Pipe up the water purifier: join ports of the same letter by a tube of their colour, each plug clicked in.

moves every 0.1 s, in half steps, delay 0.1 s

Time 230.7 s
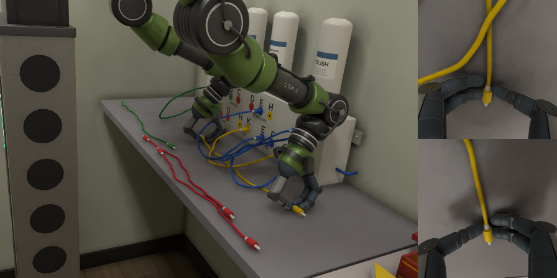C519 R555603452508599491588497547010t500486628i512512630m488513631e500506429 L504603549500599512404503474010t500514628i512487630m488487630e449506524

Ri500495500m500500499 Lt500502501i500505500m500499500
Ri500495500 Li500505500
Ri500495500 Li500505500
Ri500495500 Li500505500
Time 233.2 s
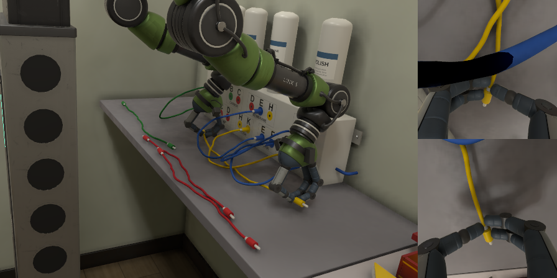C519 R555598452509599491588497547004t500487628i512504630m488512630e497506427 L504598549500599512404504474003t500513628i512496630m488489630e446506523

hold
R500498500
hold
hold
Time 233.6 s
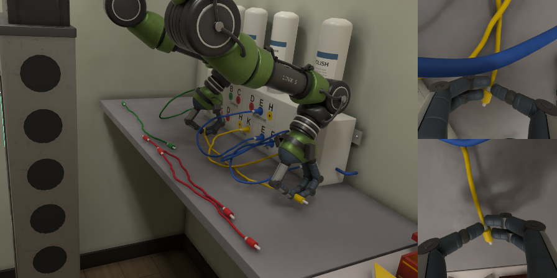C519 R555596452508599491588497547004t500487628i512504630m488512630e497506427 L504596549500599512404504474003t500513628i512496630m488489630e445506523

R477474487506500487500 L476474489502500490500
R454450476514500475500 L453450478505500480500
R429436463515500472500 L429434467506500477500
R415436456514500475500t500506497i500495497m500495497 L415434461506500477500m500505498
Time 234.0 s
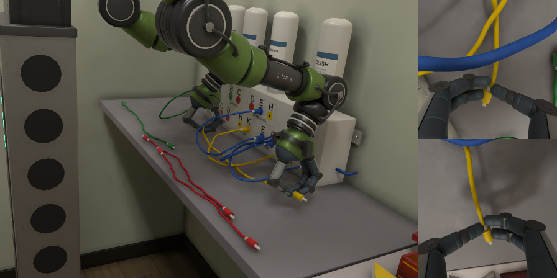C519 R554595452512599492588493547004t500487628i512504630m488511630e489507423 L503595548503599513404506474004t500513628i512496630m488489630e438507520

R407446453508500482500t500508496i500494496m500494497 L408446455506500483500t500494497i500506497
R405458452t500509495i500493495m500493496 L405458454503500488500t500492496i500507496m500507497
R404468451t500508496i500493496m500493497 L403468453t500491495
R402476450499500502500t500505498i500496498m500496498 L401474452t500494497i500505497m500505498
